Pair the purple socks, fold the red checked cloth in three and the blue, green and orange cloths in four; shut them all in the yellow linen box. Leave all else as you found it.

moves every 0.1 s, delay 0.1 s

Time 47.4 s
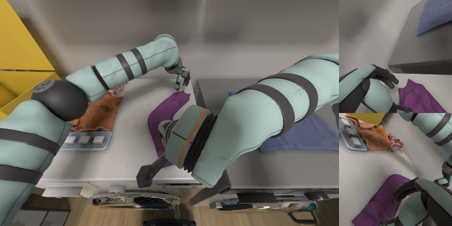C548 R501574289500600500467500594051t512508604i518571605m503571605e579520289 L517574359500600500438500421052t513493605i518429605m503428605e444540296 E500530

hold
hold
R516497502 L495498492500497500500i500499500
R533495505500499500500 L490498485500494500500t500501500m500499500
R540495505500498500500 L488498483500494501500
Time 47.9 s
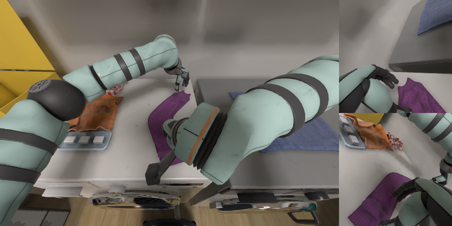C548 R506573290500600500467500594051t512508604i518571605m503571605e583521288 L515574356500600500441500419052t513493605i518428605m503428605e442540296 E500530

R539495505500498500500 L488498483500494501500i500499500
R534495505500498500500e542514478 L489498485500495500500m500499500
R528495505500498499500e533532486 L490498487500496500500
R528494505500498499500e525562493 L490499487499495500500t500502500i500499500m500498500
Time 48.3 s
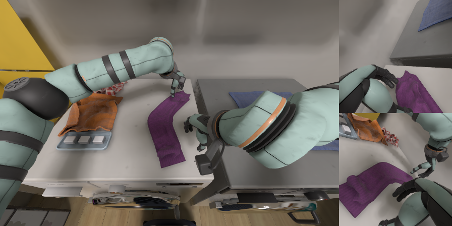C548 R521572292499600500464499593051t512508604i518571605m503571605e603525279 L510574350500600501448501415054t513494605i518427605m503427605e433538295 E500530

R533492505500498499500e526561487 L489501485499494500500
R537490505500497499500e529533475 L488502483500493500500t500502500i500498500m500498500
R536487505500497499500e531512468 L487502481500493500500
R535487504500497500500e529504464 L487502481499493500500t500502500i500498500m500498500
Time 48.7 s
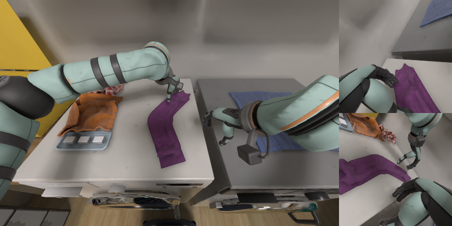C548 R537568294500600500459500591051t512508604i518571605m503571605e616545271 L505575343500600501457501410057t513495605i518426605m503425605e427536294 E500530

R535487505500497500500e526503463 L487502482499493500500
R536488505500497499500 L486503483500493501500t500502500i500498500
R536488505500497499500 L487503483500493501500
R535487505500497499500e515499468 L488505483499493500500
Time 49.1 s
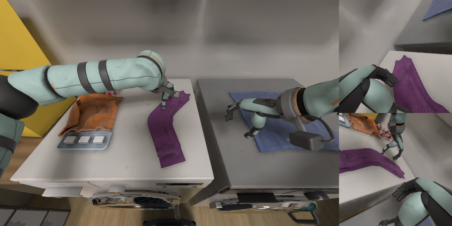C547 R553563297499600500455500589051t512508604i518571605m503571605e628545254 L500577336500600501467501406061t513497605i518424605m503424605e421535292 E500530

R534484505500497499500e510500475 L490506485499493500500
R534483505e507504481 L492509486500494500500
R534482505500498500500 L492510487500494500500
R528485503 L493508489500495500500
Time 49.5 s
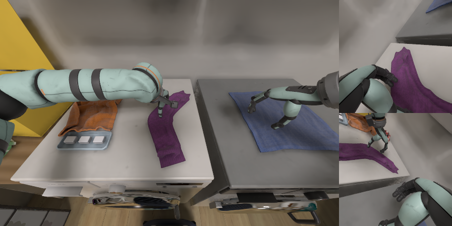C547 R568557300499600500452500587051t512508604i518571605m503571605e633545242 L496581330500600501476501403061t513498605i518423605m503424605e417534291 E500530

R514492501500499499500 L497503493
hold
R499498499
hold
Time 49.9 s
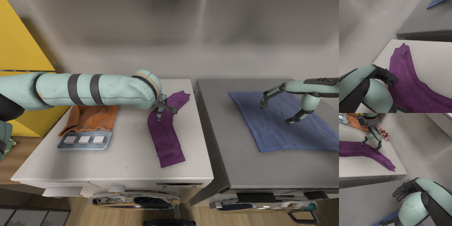C547 R574554301499600500450500587051t512508604i518571605m503571605e634546239 L495583328500600501480501402061t513498605i518423605m503424605e416534290 E500530

hold
L499499499
L499503499
L499509499
L499512499
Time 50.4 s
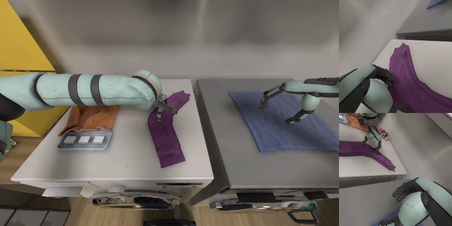C547 R574554301500600500450500587051t512508604i518571605m503571605e634546239 L495583328500600500479500402061t513498605i518423605m503424605e416535290 E500530

L499512499
L499508499
L499505499
L499504499m500499500
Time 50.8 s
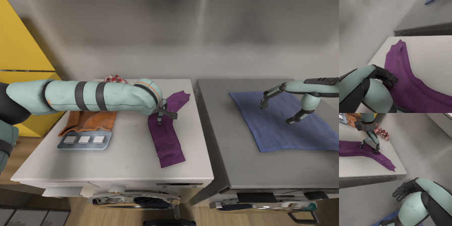C547 R574554301500600500450500587051t512508604i518571605m503571605e634546239 L495588328500600501479501402062t513498605i518423605m503424605e416538291 E500530

L499503499
Lm501499500
L498502499i499500500
Lm501499501
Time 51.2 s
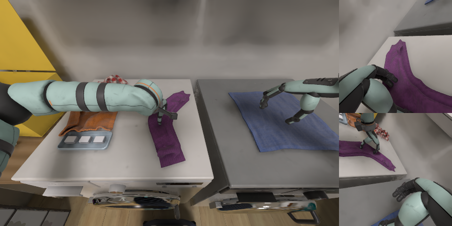C547 R574554301500600500450500587051t512508604i518571605m503571605e634546239 L495589329500600501480501402062t513498604i518423605m503424605e416538291 E500530

L499502499
hold
Lt500499500i500501500m500501501
Lt500493500i500504500m500502500
Lt500483499i500511500m500506499
Lt501473497i500517499m500509499
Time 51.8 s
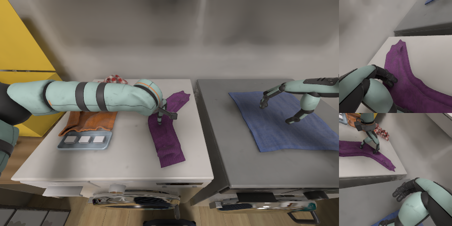C547 R574554301500600500450500587051t512508604i518571605m503571605e634546239 L495589328500600501480501402059t513496604i517425605m503424605e416538291 E500530

Lt501477497m500509499
Lt501486498i500511499m500509500
Lt500496499m500507500
Lt500503501i500502500m500504501
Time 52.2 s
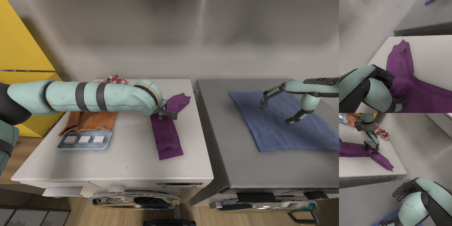C547 R574554301500600500450500587051t512508604i518571605m503571605e634546239 L495589328500600501479501402023t513473602i517439604m504435604e416538291 E500530

Lt500511502i500495501m500497501
Lt499517502i500490501m500493501
Lt499517502i501490501m500492501
Lt499515501i501490500m500493501
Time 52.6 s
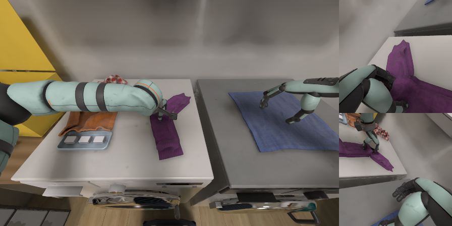C547 R574554301500600500450500587051t512508604i518571605m503571605e634546239 L495589328500600501479501402035t513483604i517436605m504434605e416538291 E500530

Lt500512501i501493500m500495501
Lt500509500i500495500
Lt501502500i500499500m500500501
Lt501491499i500504500m500502500
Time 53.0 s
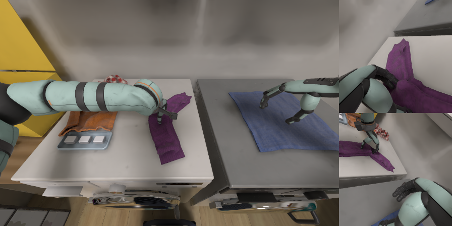C547 R574554301500600500450500587051t512508604i518571605m503571605e634546239 L495589328500600501479501402053t512495605i518428605m503429605e416538291 E500530

Lt502477497i499513499m500506499
Lt503465492i499521497m500510498
Lt503467490i499522495m500512497
L499501499t502480494i500515497m500511499
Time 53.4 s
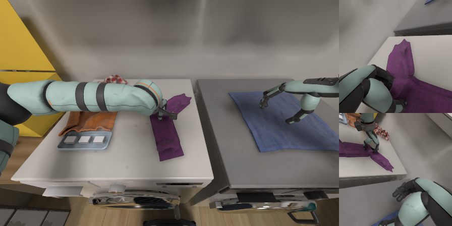C547 R574554301500600500450500587051t512508604i518571605m503571605e634546239 L495589328500600501479501402017t514470601i517443604m504437604e416538291 E500530

Lt500497500i500506499m500506500
L499501498t499503502i500503500m500503501
Lt499504502i500502500m500502501
L499502499t499505502i500500501m500501501
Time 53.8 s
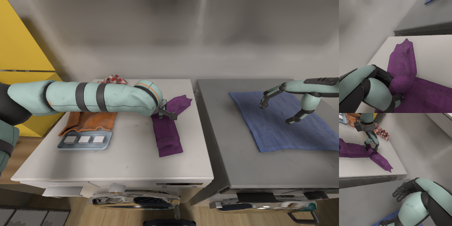C547 R574554301500600500450500587051t512508604i518571605m503571605e634546239 L495589328500600501479501402009t514467601i517446604m503444603e416538291 E500530

Lt499505502i500499501m500500501
Lt499505502
Li500498501
Lt500505502i500497501m500498501
Lt500509502i500493501m500495501
Lt500513501i501491501m500493501
Lt500513501i501491501m500493501
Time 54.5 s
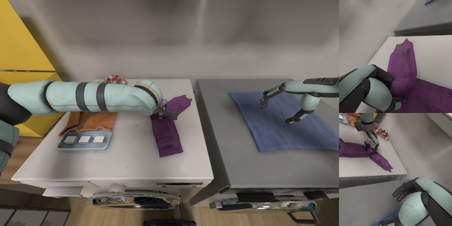C547 R574554301500600500450500587051t512508604i518571605m503571605e634546239 L495589328500600501479501402017t513473604i517444605m503442604e416538291 E500530

Lt500513501i501492501m500494501
L498502499t500511501i500493501m500495501
Lt500509501m500496501
Lt500503500i500499500m500499500
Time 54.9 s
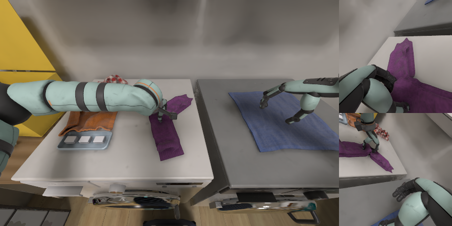C547 R574554301500600500450500587051t512508604i518571605m503571605e634546239 L495589328500600501479501402036t513485604i518437605m503437605e416538291 E500530

Lt500493500i500504500m500501500
Lt501483497i500510498m500505499
Lt502473493i499516496m500508498
Lt503469489i499519494m500510497
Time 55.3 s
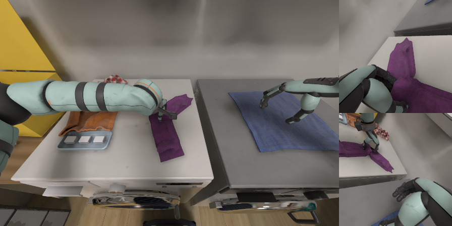C547 R574554301500600500450500587051t512508604i518571605m503571605e634546239 L495589328500600501479501402024t513477603i518442605m503439604e416538291 E500530

L499501499t502479492m500508498
Lt501492497i500508498m500504500
L499501499t501497500i500505500m500502501
L499502499t500501501i500503500m500501501
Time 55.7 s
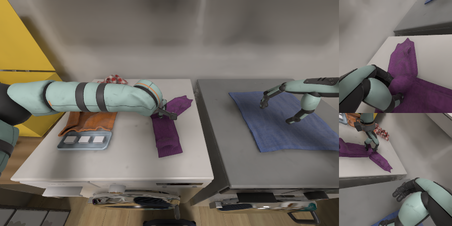C547 R574554301500600500450500587051t512508604i518571605m503571605e634546239 L495589328500600501479501402006t514465601i517448603m503445603e416538291 E500530

Lt500502501i500502500m500500501
L499503499t500502501i500501500
Lt500503502i500500501
Lt500503501i500499501m500499501
Lt499504501i501498501
Lt499507501i501496501m500498501
Lt499508502i501495501
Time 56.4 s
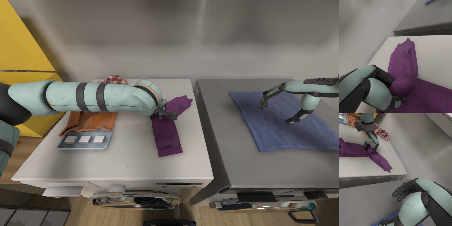C547 R574554301500600500450500587051t512508604i518571605m503571605e634546239 L495589329500600501479501402010t513470603i517448604m503446604e416538291 E500530

L499503499t500506502i500497501m500500501
Li500497501
Lt500503501i500498501m500500501
L498503499t500499500i500499500
Lt501487496i500508498m500504499
L499502499t503477490i499515494m500508497
L499502499t503474487i499517493m500509496
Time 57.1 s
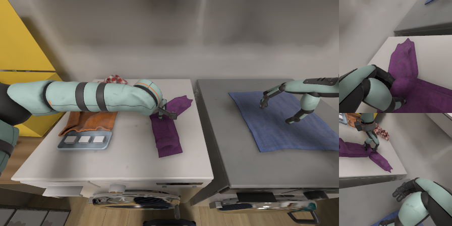C547 R574554301500600500450500587051t512508604i518571605m503571605e634546239 L495589328500600501479501402011t513470603i518448604m503446604e416538291 E500530

Lt504475487i499517493m501508497
L498502498t504475486i500517492m501508497
Lt504474486i501518492
Li501519492m500508497
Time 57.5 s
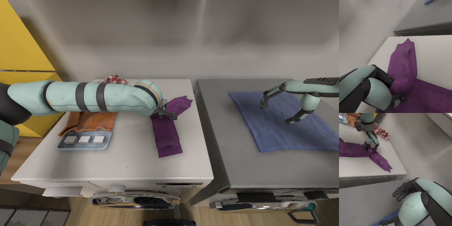C547 R574554301500600500450500587051t512508604i518571605m503571605e634546239 L495589328500600501479501402004t513466602i516450604m504450603e416538291 E500530

L499503499t504474486
Lm500508497
Lt506473486
R499499499 Li503519492m501508497
Lt506473485
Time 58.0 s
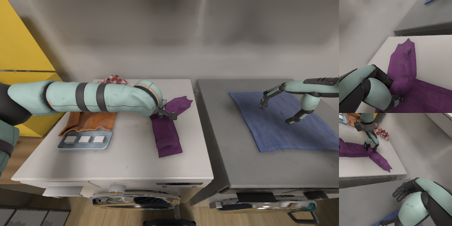C547 R574554301500600500450500587051t512508604i518571605m503571605e634546239 L495589328500600501479501402004t511467602i513451604m503451603e416538291 E500530

Lt505472485i502520491m501509497
Lt504472485
hold
L499499499500500500500i498520491m499510496
L499496500499500500500t504471484
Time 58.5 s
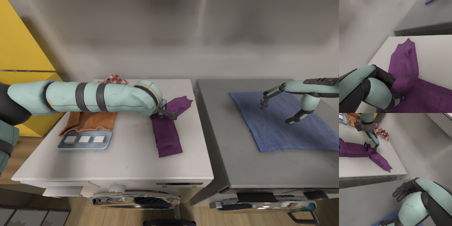C547 R574554301500600500450500587051t512508604i518571605m503571605e634546239 L495589328500600501480501402003t513467603i518451604m505451604e416538291 E500530

L499493500i498521490
L499489499499500500500
L499486498499500500500i499522490
L500481498
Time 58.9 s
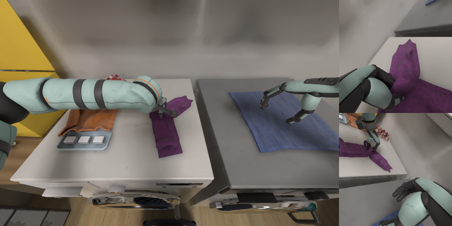C548 R574554301500600500450500587051t512508604i518571605m503571605e634546239 L495586328500600500480500402003t513467603i518451605m503452604e416536290 E500530

L500477499t504470483m501510495
L499474500i500522489
L499474500
L499474499
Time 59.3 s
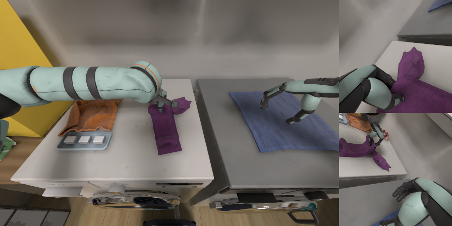C547 R574554301500600500450500587051t512508604i518571605m503571605e634546239 L495577328500600499479499402003t513467603i516451605m503452604e416531290 E500530

L499475499
L499483499
L499493499
L499498499
